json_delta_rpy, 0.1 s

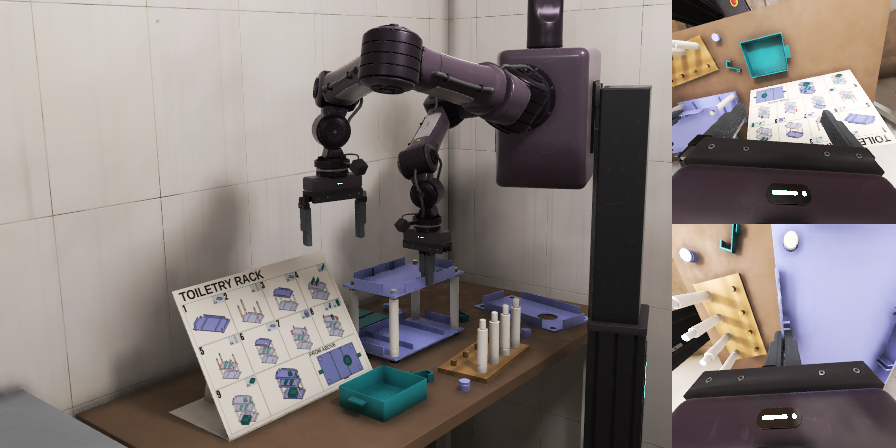R 323 -62 180, 0 0 -100, 94 -34 0, 2. L 414 274 353, 0 0 -100, 59 81 0, 110. Base. Camera -183 1642 685, 39 -90 -20, -92 -39 -3

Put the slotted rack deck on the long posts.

{"right": {"position": {"x": 0.0, "y": -0.9, "z": -2.4}, "grip": 0.00}}
